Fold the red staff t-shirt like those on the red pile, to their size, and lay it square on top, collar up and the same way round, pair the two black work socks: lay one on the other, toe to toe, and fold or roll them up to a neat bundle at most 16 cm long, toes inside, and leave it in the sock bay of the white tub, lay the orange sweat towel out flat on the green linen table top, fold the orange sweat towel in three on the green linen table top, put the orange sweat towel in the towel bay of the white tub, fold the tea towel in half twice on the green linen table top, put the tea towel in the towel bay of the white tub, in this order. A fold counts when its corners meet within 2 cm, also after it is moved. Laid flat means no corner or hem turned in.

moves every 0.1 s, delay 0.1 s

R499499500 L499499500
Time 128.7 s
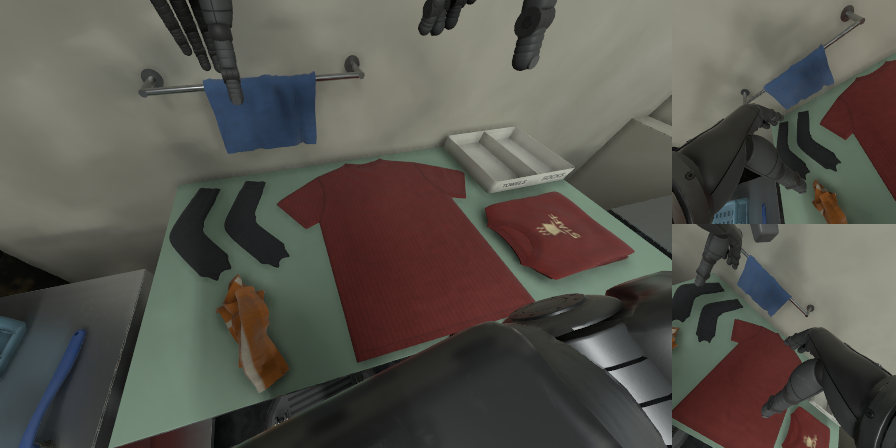C551 R527516318500600500462500593096t515488623i521606624m504606625r487607622l472604602e604498270 L462530335500600500538500407096t515512623i521394624m504394625r487393622l472396602e408505270 E478549

B500497496
B500489487
B500478474
B499468461
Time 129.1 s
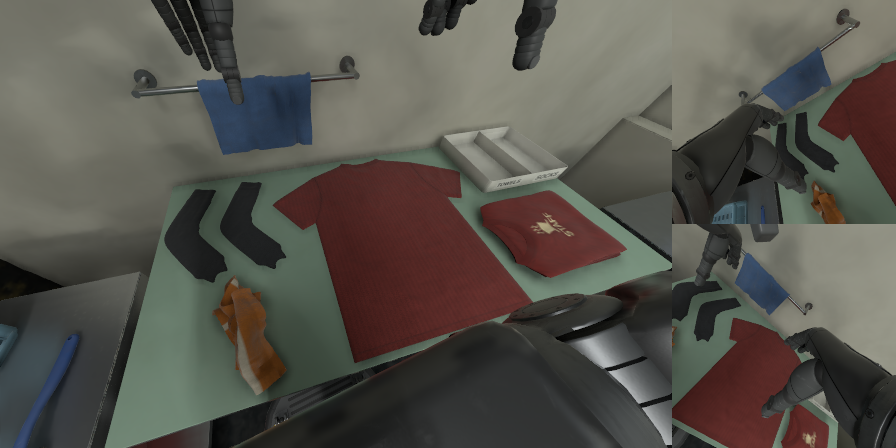C551 R528516319500600500462500593096t515488623i521606624m504606625r487607622l472604602e605499272 L463530335500600500538500407096t515512623i521394624m504394625r487393622l472396602e409505269 E478550

B498459450
B498451441
L502499499 B497445434
B497443431
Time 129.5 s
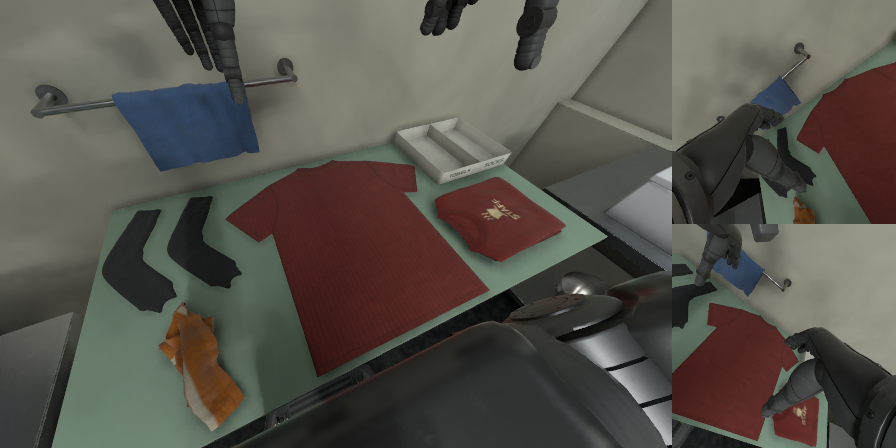C551 R528516319500600500462500593096t515488623i521606624m504606625r487607622l472604602e602499272 L463531335500600500538500407096t515512623i521394624m504394625r487393622l472396602e406505267 E478549

B496443429
B497445432
B497448437
B498455445
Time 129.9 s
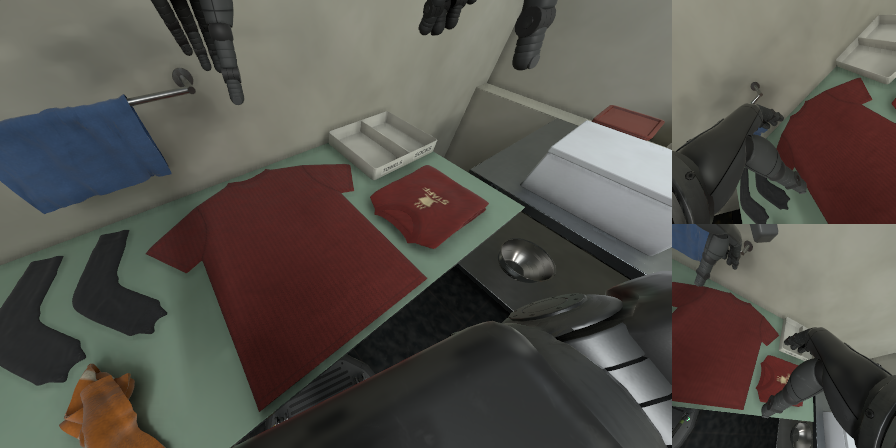C551 R527516318500600500462500593096t515488623i521606624m504606625r487607622l472604602e601499271 L462531335500600500538500407096t515512623i521394624m504394625r487393622l472396602e404505266 E478549

B498463455
B499473466
B500483479
hold
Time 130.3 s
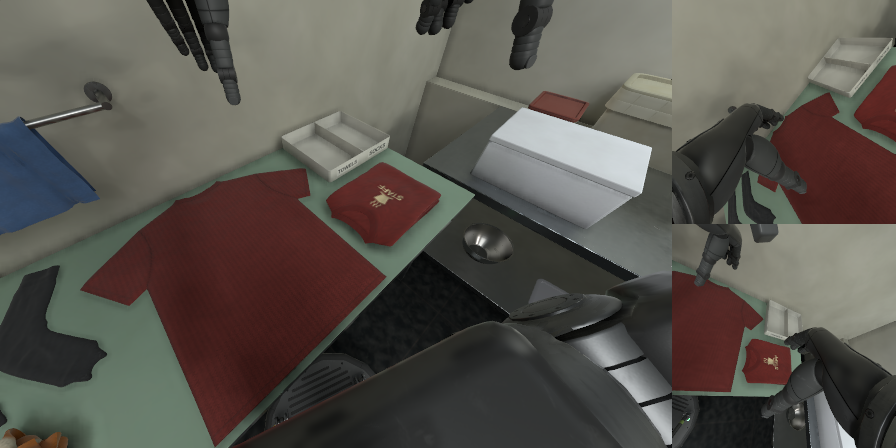C552 R526516318499600500462500593096t515488623i521606624m504606625r487607622l472604602e601498270 L461530334499600500538500407096t515512623i521394624m504394625r487393622l472396602e405505268 E478549

hold
hold
hold
R503500501
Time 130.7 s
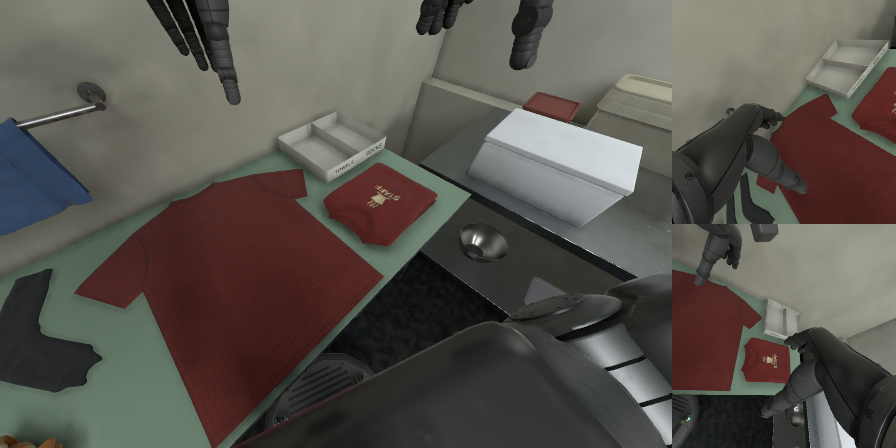C551 R527516318500600500462500593096t515488623i521606624m504606625r487607622l472604602e605498270 L462530334500600500538500407096t515512623i521394624m504394625r487393622l472396602e408505270 E478549

hold
hold
hold
hold
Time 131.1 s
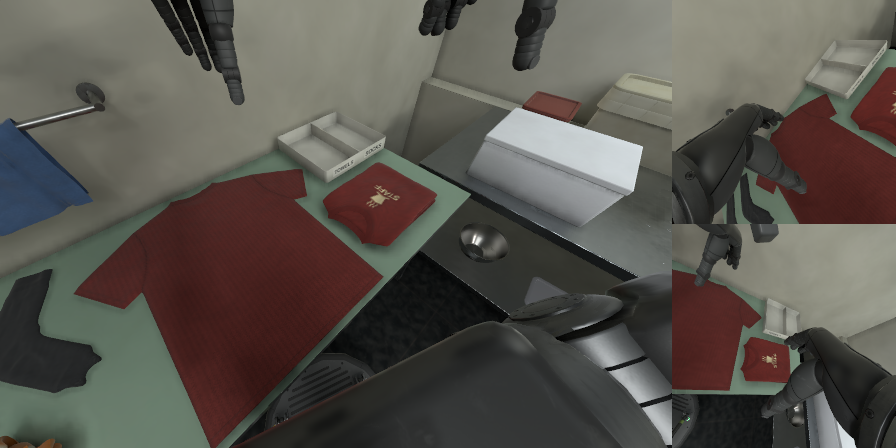C551 R527516318500600500462500593096t515488623i521606624m504606625r487607622l472604602e604499270 L463530335500600500538500407096t515512623i521394624m504394625r487393622l472396602e408505270 E478549

E503500
E521502
E551506
L500500500 E585510
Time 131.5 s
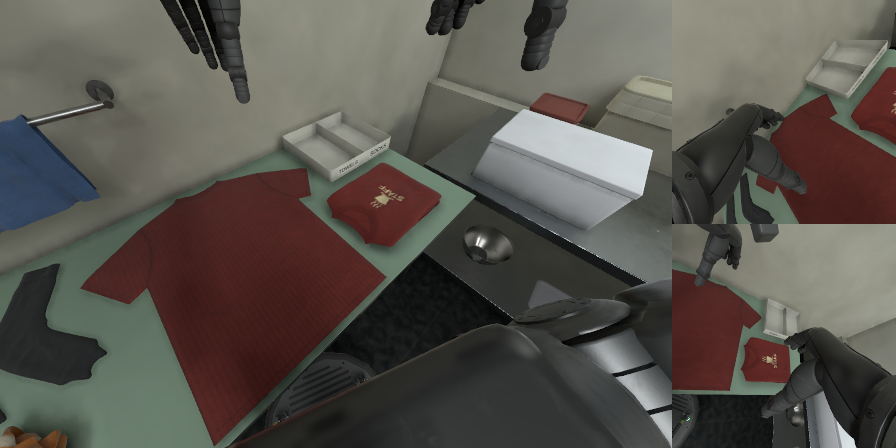C552 R531516317500600500466500594096t515488623i521606624m504606625r487607622l472604602e606498266 L467530336500600500534500406096t515512623i521394624m504394625r487393622l472396602e410505273 E480550

R499499500 E611513
E623514
L498499500 E615513
E589510
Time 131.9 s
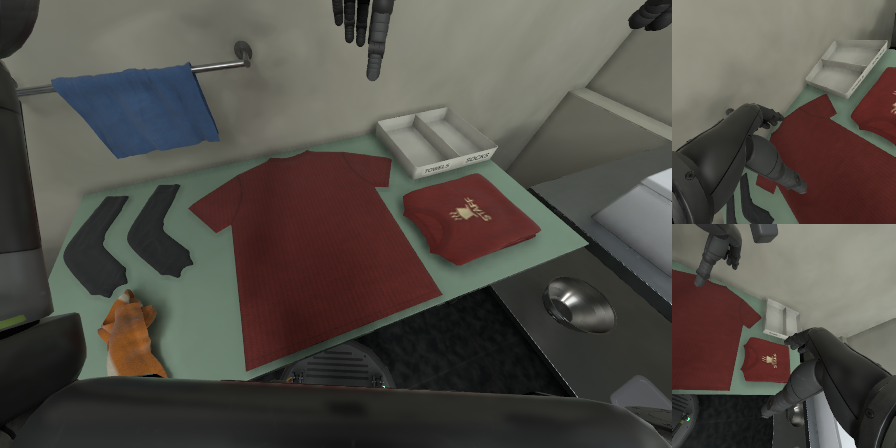C555 R564515294500600500510500599096t515488623i521606624m504606625r487607622l472604602e609498216 L514530339500600500490500401096t515512623i521394624m504394625r487393622l472396602e436504308 E506553

hold
hold
hold
hold
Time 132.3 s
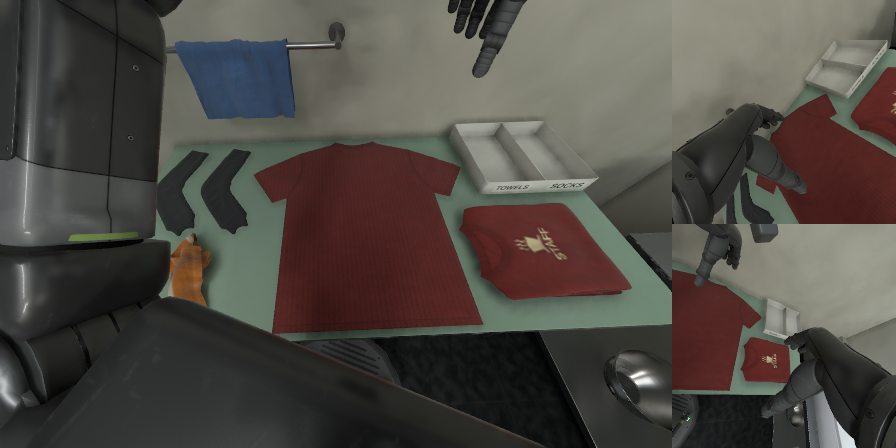C556 R576515277500600500534500594096t515488623i521606624m504606625r487607622l472604602e602497190 L539529332500600500466500406096t515512623i521394624m504394625r487393622l472396602e455504320 E520554

hold
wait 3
L500501500498500499500
L502504498495500496500
L505508495491500493500
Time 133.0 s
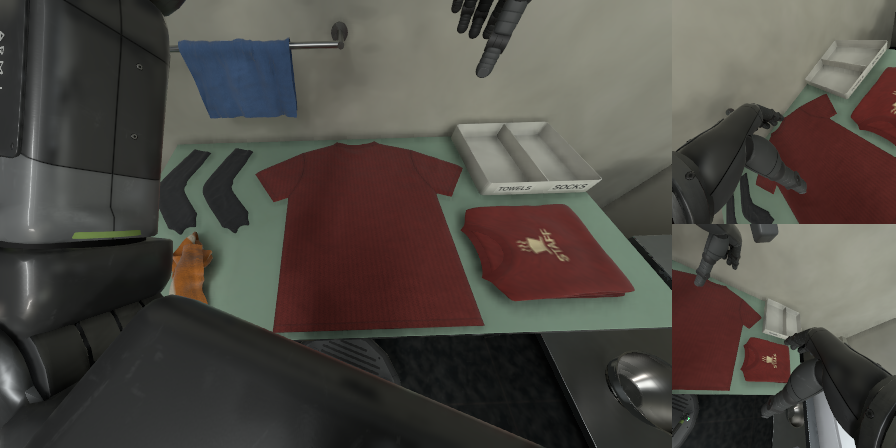C556 R577515277500600500534500594096t515488623i521606624m504606625r487607622l472604602e601497189 L539529332500600500466500406096t515512623i521394624m504394625r487393622l472396602e456504321 E520554

L507511492486500489500e493512510
L510513488480499485500e490517513
L511512484474498482500e486521515
L512510480468496479500e484527517
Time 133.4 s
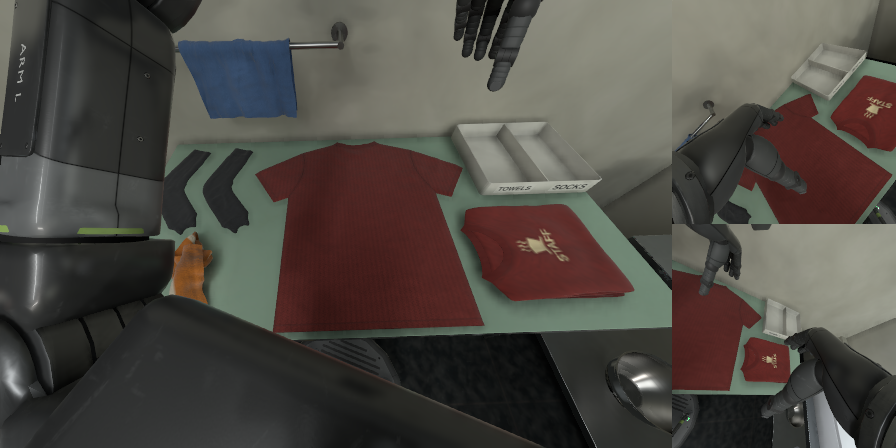C556 R577515277500600500534500594096t515488623i521606624m504606625r487607622l472604602e601497189 L543533328513598482465488407096t515512623i521394624m504394625r487393622l472396602e453509324 E520554

L511505478462494477500e481531518
L509498477456491476500e478537519
L506489480450489475500e475541518
L501480485444486476500e472546516
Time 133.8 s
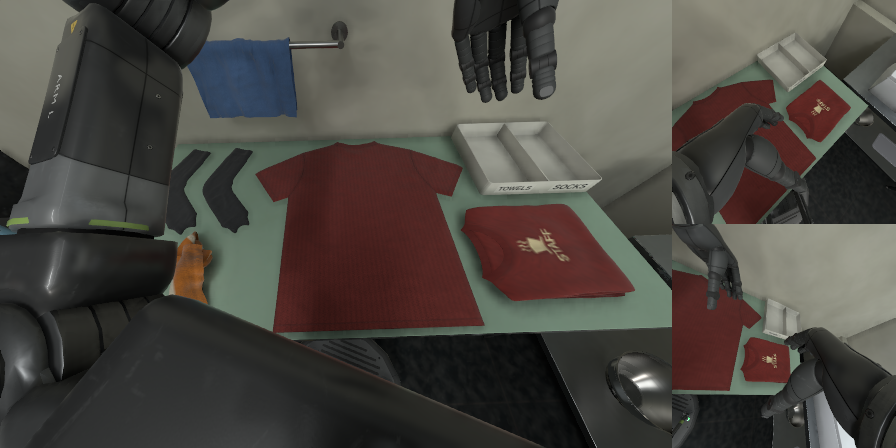C556 R577514277500600500534500594096t515488623i521606624m504606625r487607622l472604602e601497189 L548535319538577448464461415096t515512623i521394624m504394625r487393622l472396602e446520331 E520554

L495471495438484477500e470550513
L487464507432483479500e466553509
L479461523427482480500e462553504
L470462539423482483500
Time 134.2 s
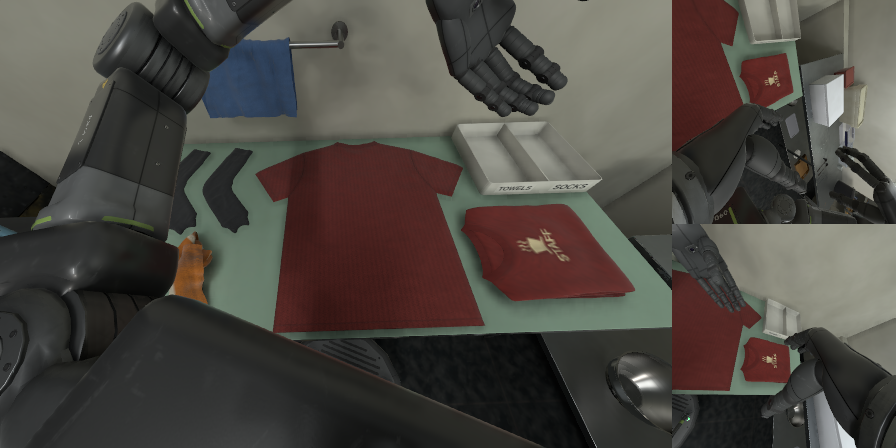C556 R577515276500600500534500594096t515488623i521606624m504606625r487607622l472604602e602497189 L550524313566508425458421454096t515512623i521394624m504394625r487393622l472396602e435538336 E520554

L462469556419483485500
L454481570416484486500
L447498580414486486500
L441516584414487485500
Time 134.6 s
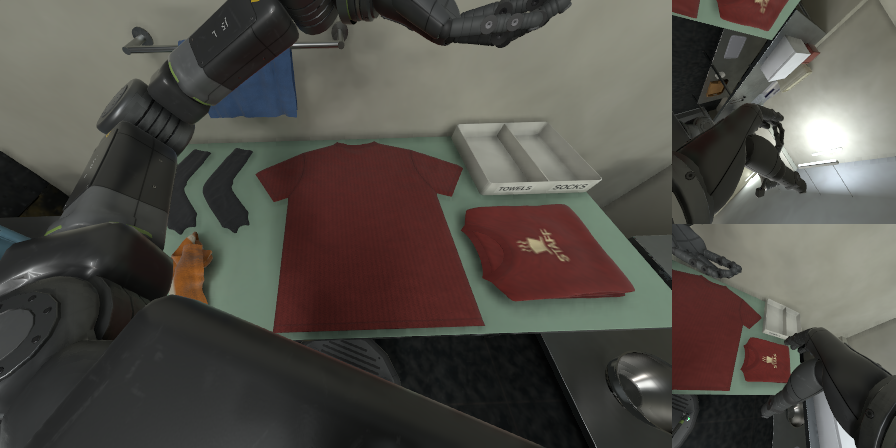C556 R577514276500600500534500594096t515488623i521606624m504606625r487607622l472604602e602497189 L537507335571431487439430538096t515512623i521394624m504394625r487393622l472396602e419557334 E520554

L437535582414488485500
L435552576416488484500
L435567564419487483500
L437578550422485483500
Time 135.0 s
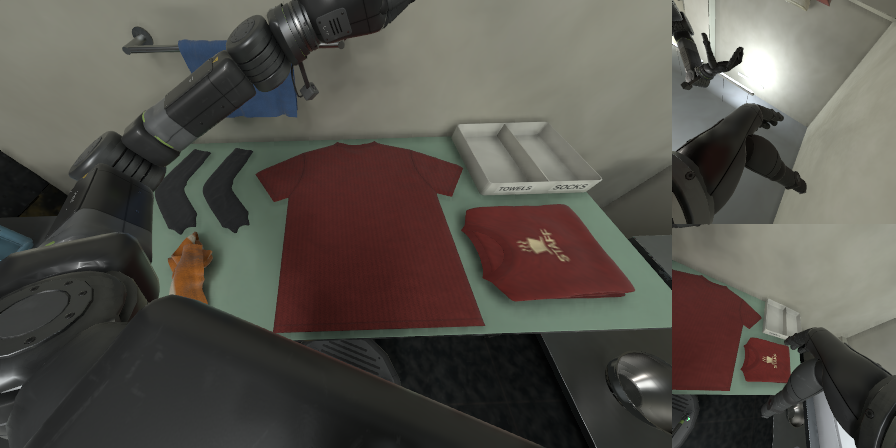C556 R577514276500600500534500594096t515488623i521606624m504606625r487607622l472604602e602497189 L513519370553456572423511563096t515512623i521394624m504394625r487393622l472396602e401571323 E520554

L438586535424484483500
L440590519428482483500
L444588503433479484500
L447584489438477487500
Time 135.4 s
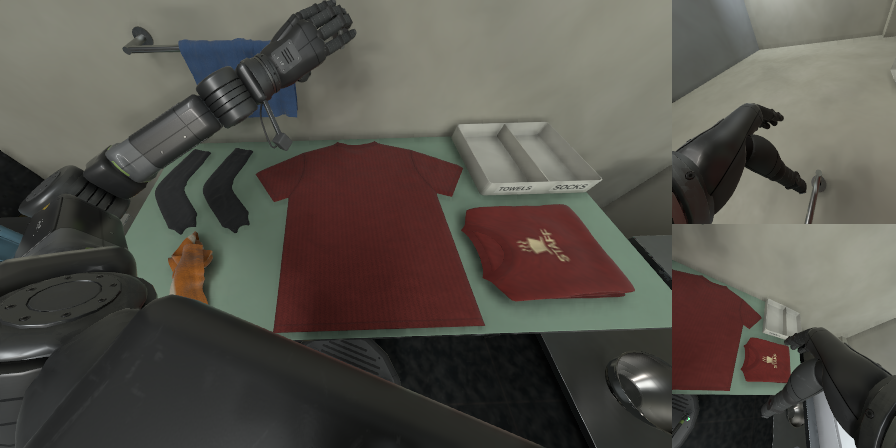C556 R577514276500600500534500594096t515488623i521606624m504606625r487607622l472604602e602497189 L488554386535533588426567504096t515512623i521394624m504394625r487393622l472396602e387576310 E520554

L450576479444476490500
R501500500 L452566472451476495500
L453554469457476499500
L453542468464477503500
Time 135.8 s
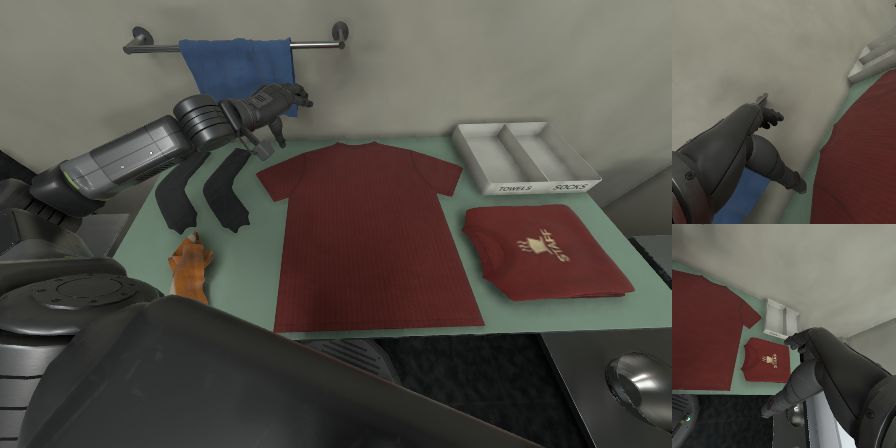C556 R577514276500600500534500594096t515488623i521606624m504606625r487607622l472604602e602497189 L470583379523580555443557441096t515512623i521394624m504394625r487393622l472396602e377570298 E520554

L456530470471480505500
L461520474477484507500
L468513478482487507500
L474508482486489506500
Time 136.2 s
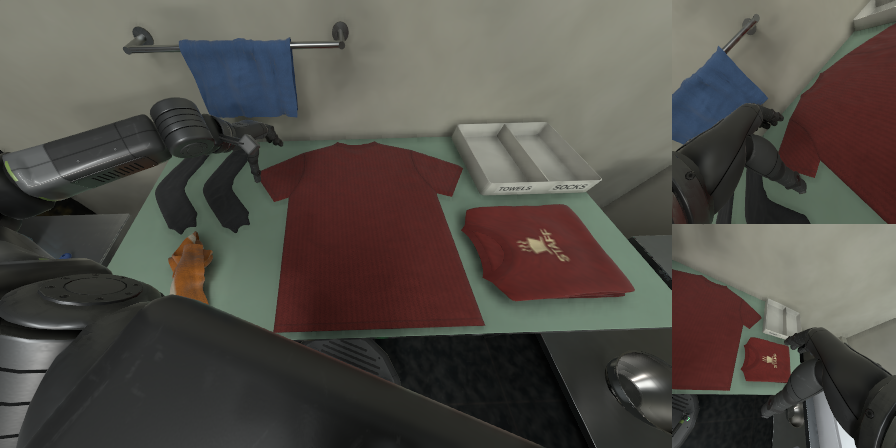C556 R577514276500600500534500594096t515488623i521606624m504606625r487607622l472604602e602497189 L450600364508598516467518407096t515512623i521394624m504394625r487393622l472396602e371558291 E520554

L481505486490492505500
L487503490493495504500
L494501495496497502500
hold
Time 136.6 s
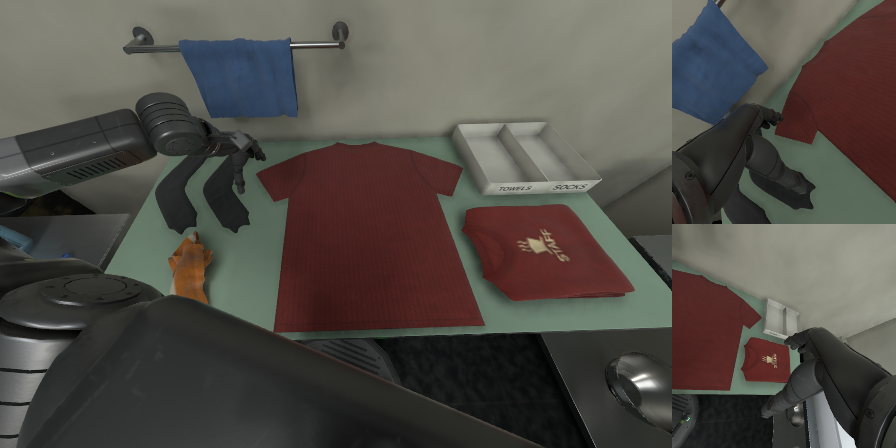C556 R577514276500600500534500594096t515488623i521606624m504606625r487607622l472604602e602497189 L442602358501600502477502403096t515512623i521394624m504394625r487393622l472396602e370553288 E520554

hold
hold
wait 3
L502499501
hold
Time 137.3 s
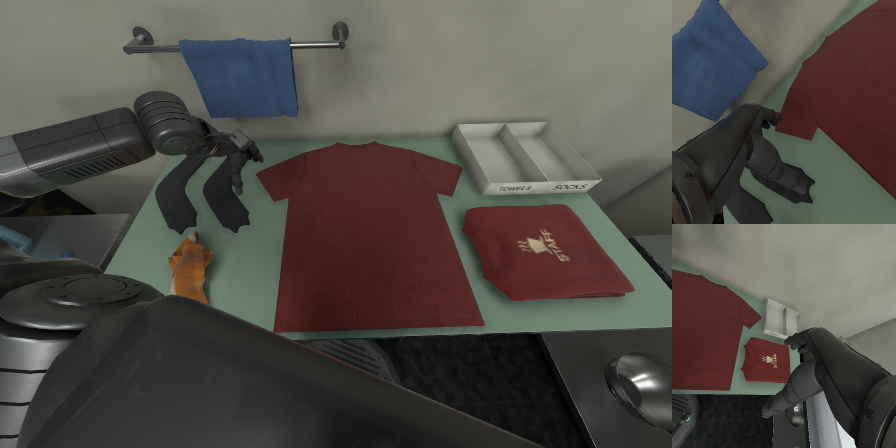C556 R577514276500600500534500594096t515488623i521606624m504606625r487607622l472604602e602497189 L440603357500600500479500402096t515512623i521394624m504394625r487393622l472396602e370553288 E520554

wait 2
L501500501
R504500501
R510502501501501501500
R518504500501501502500e507510494
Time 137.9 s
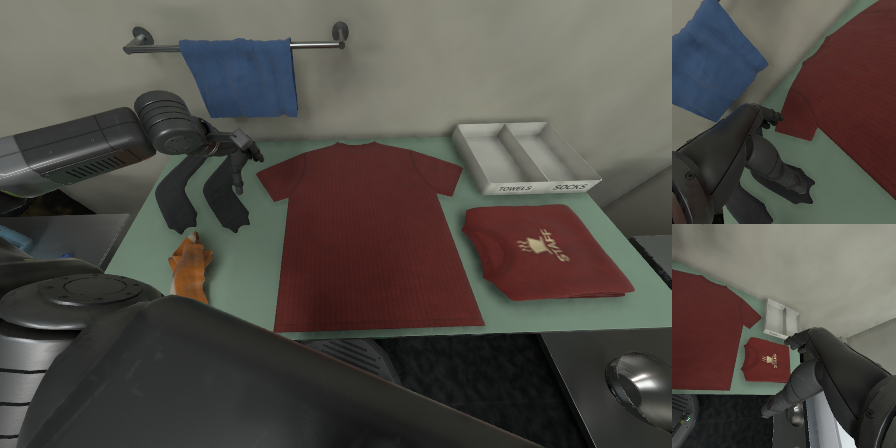C556 R577514276500600500534500594096t515488623i521606624m504606625r487607622l472604602e602497189 L441602357500600500479500402096t515512623i521394624m504394625r487393622l472396602e370553289 E520554

R526508499502501502500e510515491
R532511499502501503500e513520490
R537515499502501503500e516525490
R541521499502501504500e518530490
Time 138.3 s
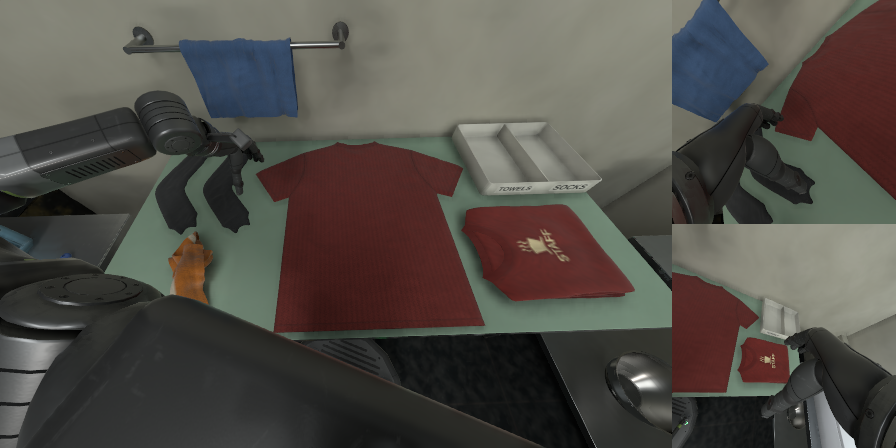C556 R585517276497600503535498594096t515488623i521606624m504606625r487607622l472604602e606503186 L441603357500600500479500402096t515512623i521394624m504394625r487393622l472396602e370553289 E520554

R544527500502500504500e521536490
R543534502502498504500e522540493
R540542505501496504500e523544496
R535548509501495504500e523547501
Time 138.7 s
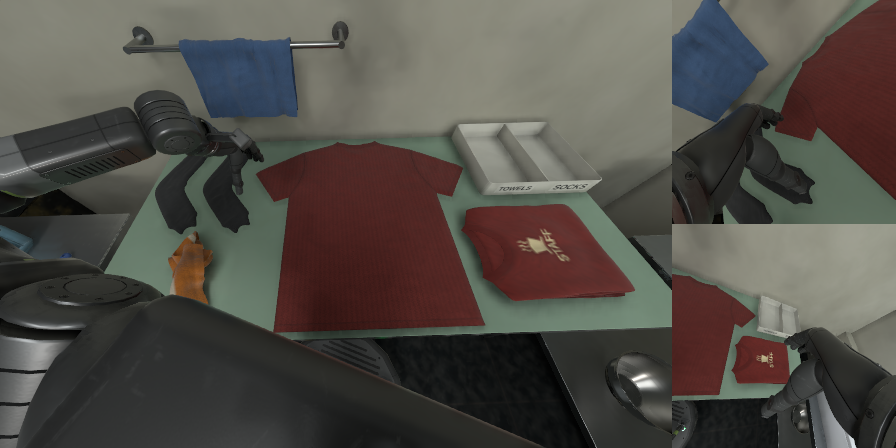C556 R601527276491599505535498594096t515488623i521606624m504606625r487607622l472604602e614516183 L441602357500600500479500402096t515512623i521394624m504394625r487393622l472396602e370553289 E520554

R527553514500493504500e523548506
R519557518500490503500e522551512
R509560523499487502500e520549518
R498560528499485501500e518547524
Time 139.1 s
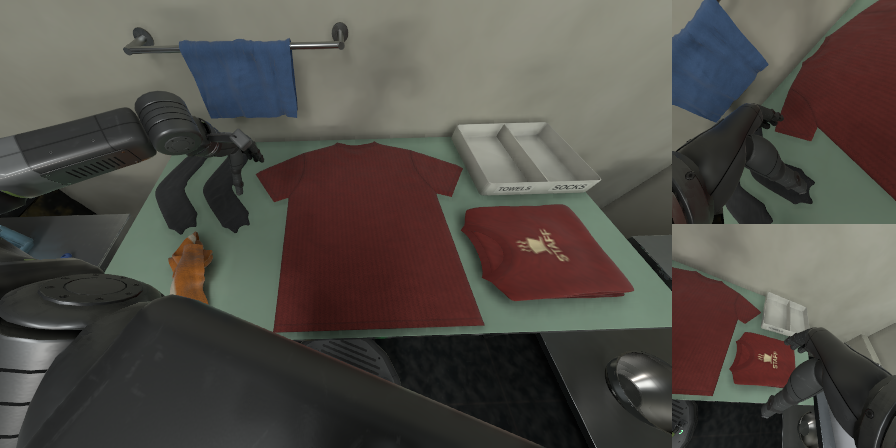C556 R611544279486599505528499596096t515488623i521606624m504606625r487607622l472604602e623535185 L441603357500600500479500402096t515512623i521394624m504394625r487393622l472396602e370553289 E520554

R488559531499483500500e515545529
R478556533500481499500e513543534 Le500500499
R471551533500479498500e510538538
R464545533501478496500e507531541
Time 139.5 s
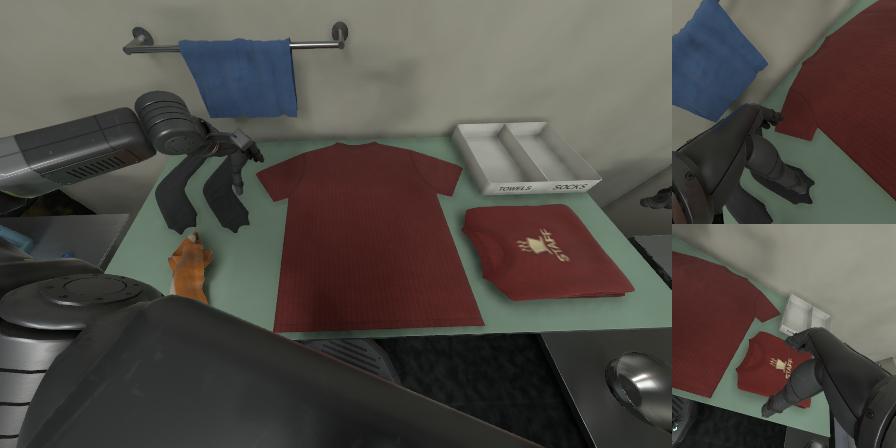C556 R609567289484599501507500600096t515488623i521606624m504606625r487607622l472604602e629553196 L441603357500600500479500402096t515512623i521394624m504394625r487393622l472396602e370553289 E520554

R460541530501478496500e505526538
R458536527502479495500e502522539
R459530523502480495500e501517536
R461525519502482494500e499513535
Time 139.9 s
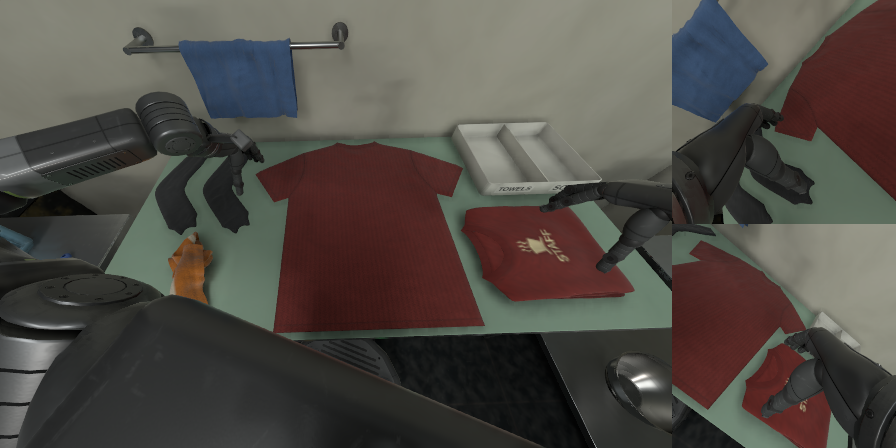C556 R594587302489599498475500597096t515488623i521606624m504606625r487607622l472604602e631564211 L441603357500600500479500402096t515512623i521394624m504394625r487393622l472396602e370553288 E520554

R465521515502484495500e498509531
R470516511502486495500e498507525
R476512508502488496500e498505520
R483508505502491497500e498504514
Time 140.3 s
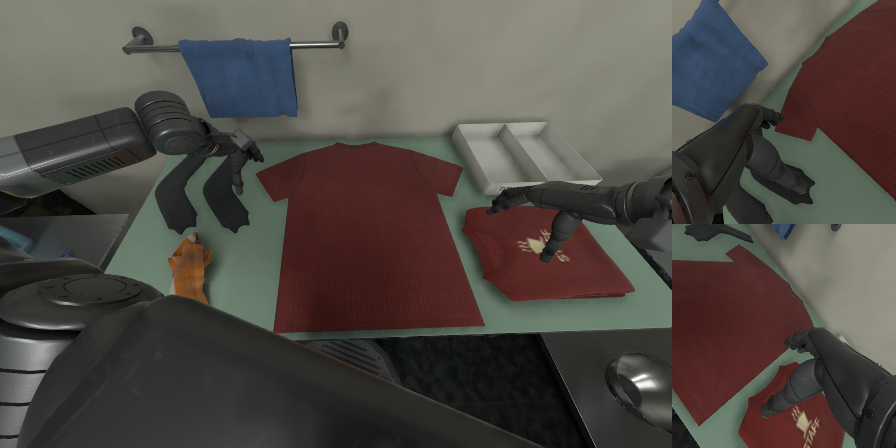C556 R580595309497600498454500589096t515488623i521606624m504606625r487607622l472604602e631568224 L441603357500600500479500402096t515512623i521394624m504394625r487393622l472396602e370553288 E520554

R490505503e499502507
R495502501501498500500
hold
R501499500500500500500
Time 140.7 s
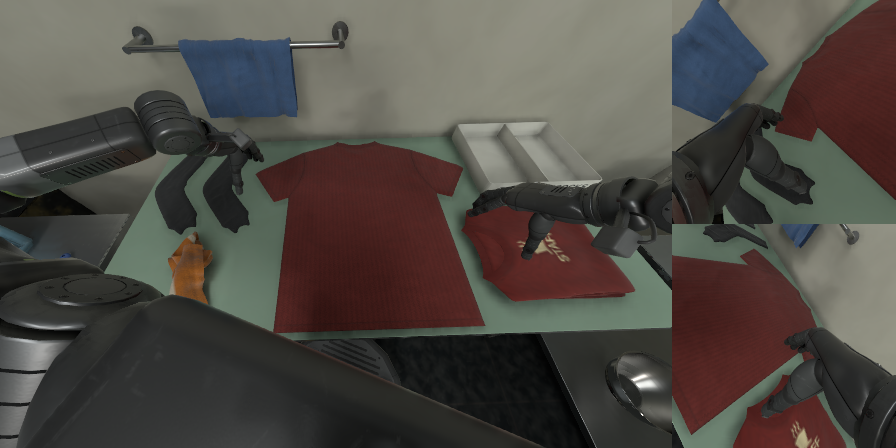C556 R575598310500600500447500585096t515488623i521606624m504606625r487607622l472604602e630569228 L441602357500600500479500402096t515512623i521394624m504394625r487393622l472396602e370553288 E520554

hold
hold
R495502500500499500500m500499500 L500500502r500501500
R488505499500497500500t500502501i500498501m500497500r500497500l500498501 L499502505t500498501i500502501m500502500r500503500l500502501
R476511498500494500500t500506502i500497501m500499500 L497505510t500495501r500502500
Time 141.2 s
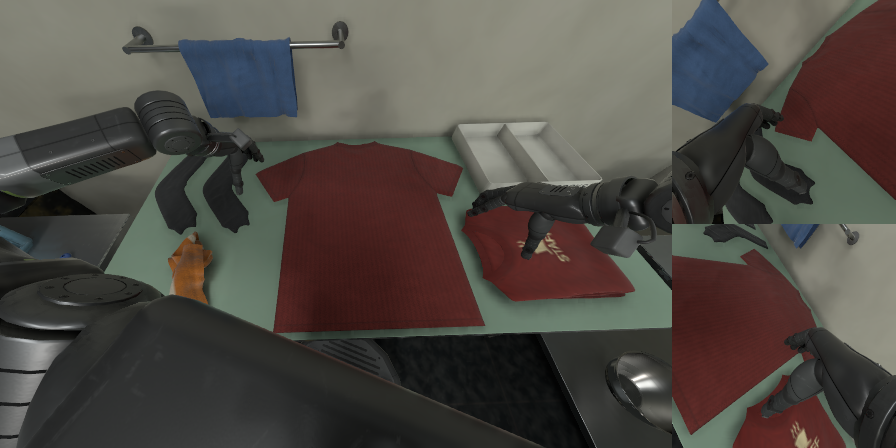C556 R575598310500600500446500584096t515488623i521606624m504606625r487607622l472604602e630569228 L441603357500600500479500402096t515512623i521394624m504394625r487393622l472396602e370553288 E520554

R466515498500491500500t500502501i500498501m500498500l500499500 L496508515t500498501m500502500r500502500l500501500
R457519498500489500500t500504501i500497501r500497500l500498501 L495510518t500495501i500504501m500502500r500502500l500501501
R454520498500488500500t500510502i500493502m500496500r500495500l500497502 L494511520t500490503i500507502m500503501r500504500l500503502
R452520496500487500500t500504500i500497500m500496500r500496500l500499501 L494512520t500497500i500503500m500505500l500501501
